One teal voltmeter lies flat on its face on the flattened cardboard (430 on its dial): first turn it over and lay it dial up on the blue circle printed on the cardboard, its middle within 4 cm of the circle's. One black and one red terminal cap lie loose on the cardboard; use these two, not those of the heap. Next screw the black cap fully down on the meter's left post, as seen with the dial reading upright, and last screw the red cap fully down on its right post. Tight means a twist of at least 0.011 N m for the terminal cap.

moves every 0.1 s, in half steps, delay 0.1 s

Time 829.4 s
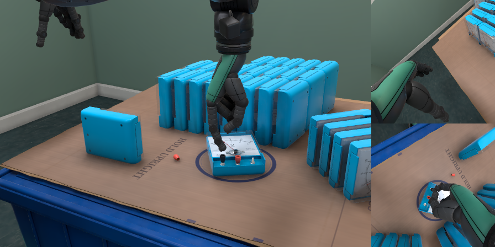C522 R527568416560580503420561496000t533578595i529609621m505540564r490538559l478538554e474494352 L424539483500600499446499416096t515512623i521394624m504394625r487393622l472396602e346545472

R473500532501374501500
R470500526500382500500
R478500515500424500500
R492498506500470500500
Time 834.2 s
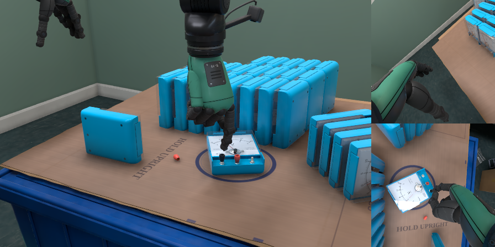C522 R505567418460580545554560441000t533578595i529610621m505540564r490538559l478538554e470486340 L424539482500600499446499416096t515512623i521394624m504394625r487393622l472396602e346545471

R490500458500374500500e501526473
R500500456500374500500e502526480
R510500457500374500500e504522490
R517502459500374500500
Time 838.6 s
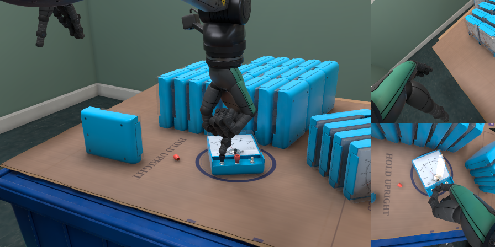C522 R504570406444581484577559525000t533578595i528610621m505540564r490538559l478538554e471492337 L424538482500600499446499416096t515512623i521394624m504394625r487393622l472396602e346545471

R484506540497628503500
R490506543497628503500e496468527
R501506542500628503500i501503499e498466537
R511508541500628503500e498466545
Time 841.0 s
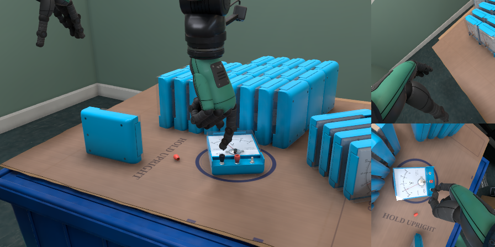C522 R502567414446580527572560465000t533578595i529610621m505540564r490538559l478538554e470487338 L424538483500600499446499416096t515512623i521394624m504394625r487393622l472396602e346545472

R507500457500374500500
R516500460499374501500
R523500464500374500500
R530500471500374500500
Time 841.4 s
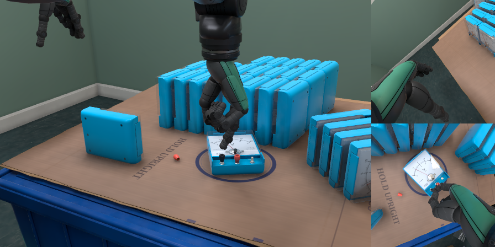C522 R505567404445580475572560534000t533578595i529610621m505540564r490538559l478538554e471492337 L424539483500600499446499416096t515512623i521394624m504394625r487393622l472396602e346545472

R538502478500374500500
R542502488500372500500
R542500499501372501500
R543500507501374501500
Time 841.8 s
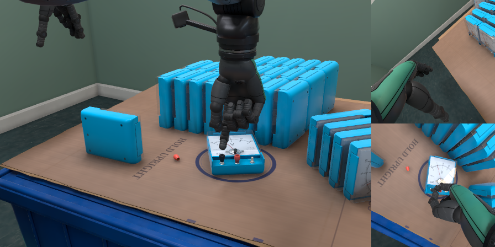C522 R515567400486580442519560578000t533578595i529610621m505540564r490538559l478538554e473492344 L424539483500600499446499416096t515512623i521394624m504394625r487393622l472396602e346545472

R540500516501374499500
R536500523501374499500
R528500532500374500500
R521500536501374501500
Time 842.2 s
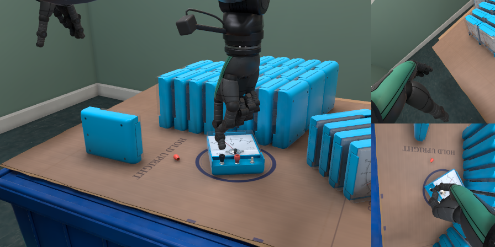C522 R525567405537580452452560564000t533578595i529610621m505540564r490538559l478538554e474493351 L424539483500600499446499416096t515512623i521394624m504394625r487393622l472396602e346545472

R511500541501372501500
R504500542501372501500
R493500543500374500500
R484500540500374500500
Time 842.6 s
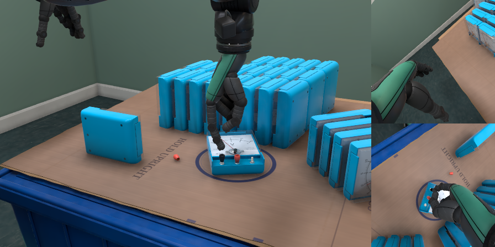C522 R526568416560580499420560502000t533578595i529610621m505540564r490538559l478538554e474494352 L424539483500600499446499416096t515512623i521394624m504394625r487393622l472396602e346545472

R475500535500374500500
R470500529500376500500
R475500518501410501500
R486500509501458501500
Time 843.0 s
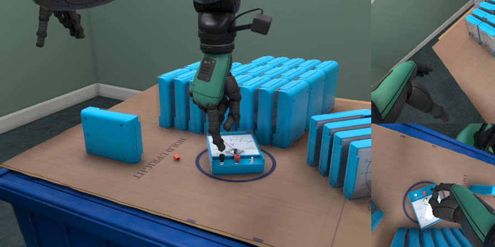C522 R520568424541580545446561442000t533578595i529610621m505540564r490538559l478538554e474495349 L424539483500600499446499416096t515512623i521394624m504394625r487393622l472396602e346545472

R497500503500490500500
hold
hold
R500506500
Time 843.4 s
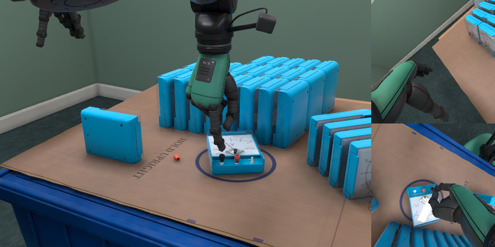C522 R520568424541580545447561441000t533578595i529610621m505540564r490538559l478538554e474495349 L424539483500600499446499416096t515512623i521394624m504394625r487393622l472396602e346545472

R503516500500502500500
R514516494500536500500
R525508482500584500500
R530504471500616500500
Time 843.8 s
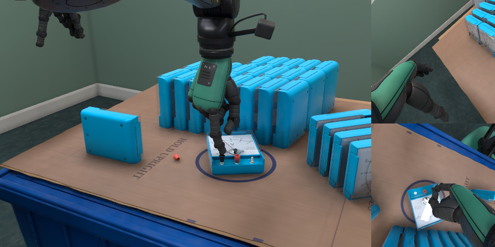C522 R524570421554580527429560464000t533578595i529608621m505540564r490538559l478538554e474495351 L424538482500600499446499416096t515512623i521394624m504394625r487393622l472396602e346545471

R529504464500626500500i499500500
R519504457501628499500
R509504453500628497500i499501500
R500504453500628497500
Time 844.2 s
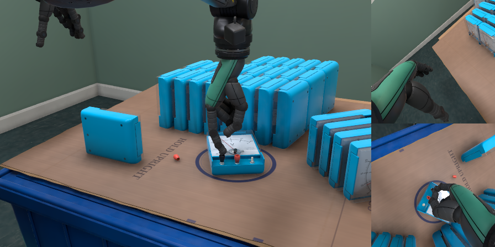C522 R527570411554580475427560533000t533578595i528607622m505540564r490538559l478538554e474494353 L424539483500600499446499416096t515512623i521394624m504394625r487393622l472396602e346545472

R490504455500628497500
R479504458500628497500i500503499
R471504461499628499500i500504499
R464504471499628499500i500505499e492492465
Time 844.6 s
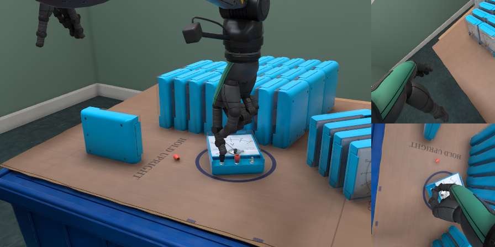C522 R522570402521581445471559575000t533578595i528607622m505540564r490538559l478538554e474494348 L424539483500600499446499416096t515512623i521394624m504394625r487393622l472396602e346545472

R458504480499628499500e492492465
R454504490499628499500i501506498e491492463
R453504497497628500500i501505498e491494466
R455504510496628502500i501505498e491494472
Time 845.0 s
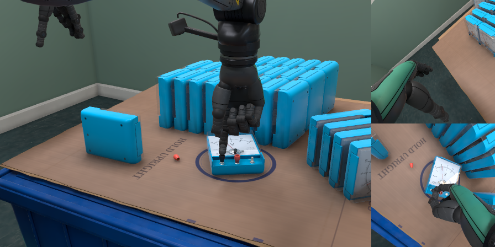C522 R511570400470581450541558570000t533578595i528609622m505540564r490538559l478538554e472492341 L424539482500600499446499416096t515512623i521394624m504394625r487393622l472396602e346545471

R458506518496628502500i501505498
R463506528496628502500
R470506535497628503500i501505498
R478506540497628503500i501505498
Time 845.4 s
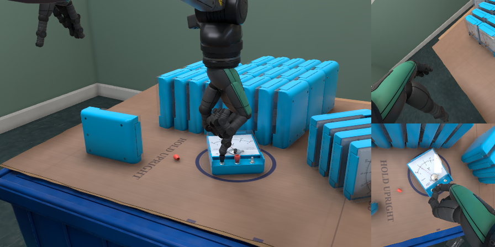C522 R503570408442581493580559512000t533578595i529611621m505540564r490538559l478538554e471491337 L424538482500600499446499416096t515512623i521394624m504394625r487393622l472396602e346545471

R488506541497628503500
R498508542497628503500i501504498e497466533
R510508542500628503500i501504498e498466545
R518508539500628503500e498468551
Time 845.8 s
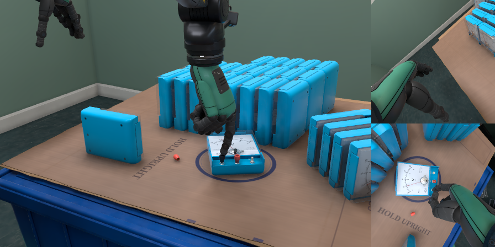C522 R503570419458581542560559446000t533578595i530613620m505540564r490538559l478538554e470484343 L424538482500600499446499416096t515512623i521394624m504394625r487393622l472396602e346545471

R528508535502628504500i500502499e499474554
R535508525502628504500i500501499e499478557
R539508517502626504500i499500500
R530508512502592504500i499499500
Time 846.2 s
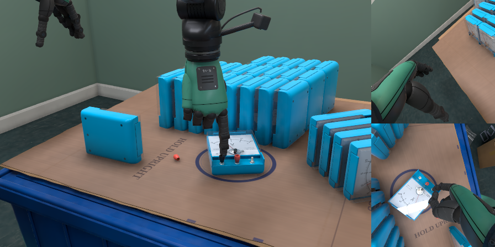C522 R513569425511580559488560421000t533578595i530613620m505540564r490538559l478538554e469478354 L424538482500600499446499416096t515512623i521394624m504394625r487393622l472396602e346545471

R514508505503544503500i498498500
hold
Ri499499500
Ri499499501
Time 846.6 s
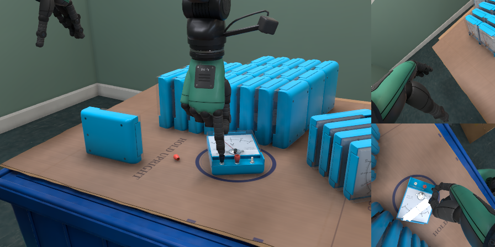C522 R514570425516580558480560422000t533578595i529609621m505540564r490538559l478538554e469478357 L424538482500600499446499416096t515512623i521394624m504394625r487393622l472396602e346545471

hold
R500500500i499499501
R500488497i499501500
R491480495503482500500
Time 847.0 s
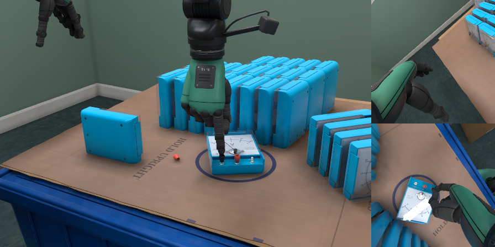C522 R514569425516580558479560423000t533578595i528608622m505540564r490538559l478538554e469478356 L424539483500600499446499416096t515512623i521394624m504394625r487393622l472396602e346545471

R477480489503436500500i500502500
R466490484501396501500i501501500
R464498477500378500500
R470500471500374500500e503526453
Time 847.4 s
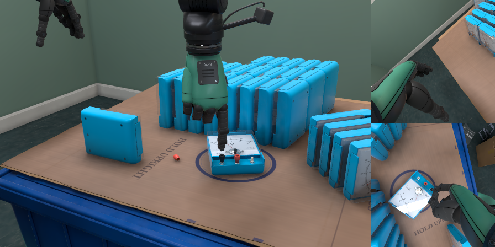C522 R507567422479580557528561425000t533578595i529610622m505540564r490538559l478538554e469481346 L424538482500600499446499416096t515512623i521394624m504394625r487393622l472396602e346545471

R475500465500374500500e502528458
R483500459500374500500e502528463
R492502456500374500500e505532472
R502500458500374500500
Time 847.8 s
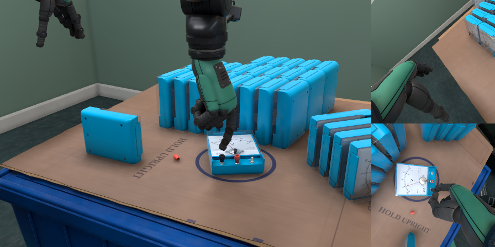C522 R502567411441580513578560484000t533578595i529610622m505540564r490538559l478538554e470487338 L424538483500600499446499416096t515512623i521394624m504394625r487393622l472396602e346545472

R512500459500374500500
R522500463500374500500
R530502468500374500500
R535502475500374500500
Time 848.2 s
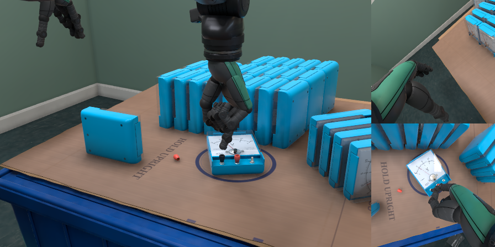C522 R507567403449580468567560543000t533578595i529610622m505540564r490538559l478538554e471491338 L424539483500600499446499416096t515512623i521394624m504394625r487393622l472396602e346545471

R541500483500374500500
R542500493500372500500
R543500505500372500500
R540500513500374500500
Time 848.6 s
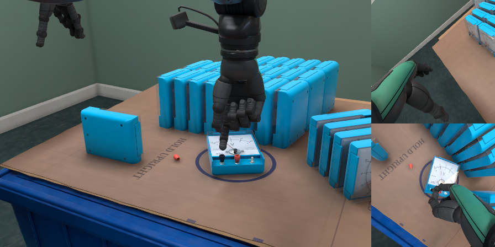C522 R517568400494580440508560580000t533578595i529610622m505540564r490538559l478538554e473492345 L424539483500600499446499416096t515512623i521394624m504394625r487393622l472396602e346545471

R537500522501374501500
R532500527501374501500
R525500535503374500500
R515500539501374499500
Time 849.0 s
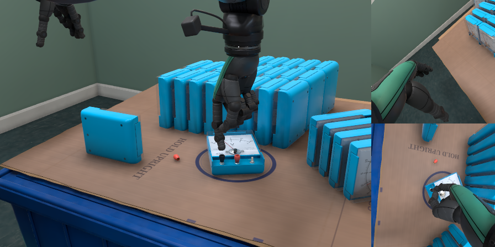C522 R525568407543580458443560557000t533578595i529610622m505540564r490538559l478538554e474493351 L424539483500600499446499416096t515512623i521394624m504394625r487393622l472396602e346545471

R507500542500374500500
R498500542500374500500
R488500541501374501500
R478500537501374501500
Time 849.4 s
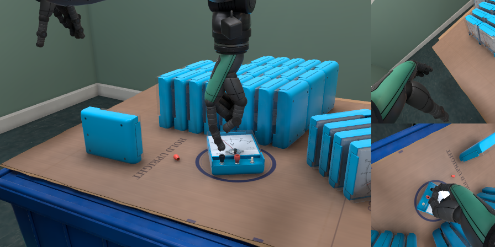C522 R526568417560580507421560492000t533578595i529610622m505540564r490538559l478538554e474494352 L424539483500600499446499416096t515512623i521394624m504394625r487393622l472396602e346545472

R471500530500374500500
R471500522500392500500
R480500512500438500500
hold
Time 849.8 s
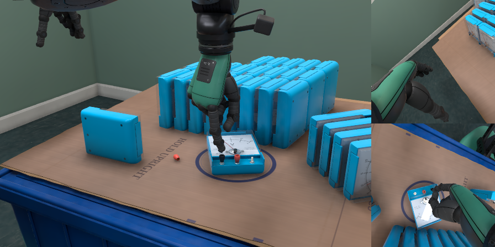C522 R520568424541579545446561442000t533578595i529610622m505540564r490538559l478538554e474495349 L424539483500600499446499416096t515512623i521394624m504394625r487393622l472396602e346545471

R499498501500498500500
hold
R501502501
R501512501
R508518497500518500500
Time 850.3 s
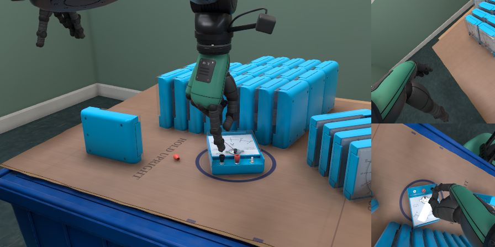C522 R520568424541579545447561441000t533578595i529610622m505540564r490538559l478538554e474495349 L424539483500600499446499416096t515512623i521394624m504394625r487393622l472396602e346545471

R521512487500564500500
R530506474500606500500
R530506465500624500500
R523506458500626500500i500502499
